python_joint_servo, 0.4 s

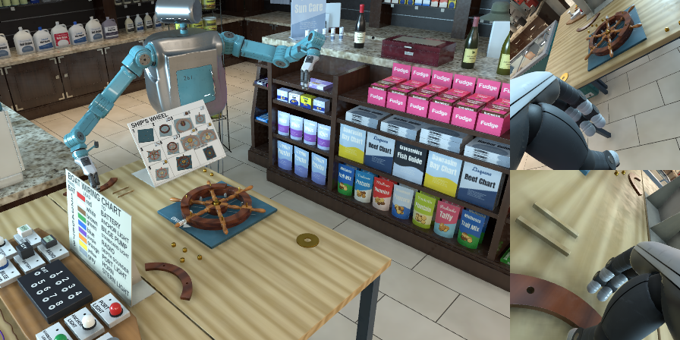R joints -1 48 25 61 71 -57 -48, 361 -638 26, 0 0 -100, 100 2 0, 46, tips 15 16 124, 21 77 126, 4 78 125. L joints 67 48 -27 69 83 -95 -43, 539 379 329, 0 0 -100, -59 81 0, 30, tips 15 -24 124, 21 -69 125, 4 -70 125. Torso joints 425. Base. Camera 2189 -957 991, -75 47 -47, 54 84 -3
right.servo_j([-0.016, 0.835, 0.434, 1.068, 1.246, -0.991, -0.837])
right.gripper.move(0.046)
right.move_thumb(0.015, 0.016, 0.124)
right.move_index(0.021, 0.077, 0.126)
right.move_middle(0.004, 0.078, 0.125)
left.servo_j([1.178, 0.837, -0.477, 1.206, 1.445, -1.662, -0.759])
left.gripper.move(0.030)
left.move_thumb(0.015, -0.024, 0.124)
left.move_index(0.021, -0.069, 0.125)
left.move_middle(0.004, -0.070, 0.125)
torso.move(0.425)
base.move(0.000, 0.000, 0.000)

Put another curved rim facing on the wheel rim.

right.servo_j([0.006, 0.821, 0.419, 1.028, 1.247, -0.972, -0.871])
right.gripper.move(0.045)
right.move_thumb(0.015, 0.018, 0.124)
right.move_index(0.021, 0.075, 0.126)
right.move_middle(0.004, 0.077, 0.125)
left.gripper.move(0.031)
left.move_middle(0.004, -0.069, 0.125)
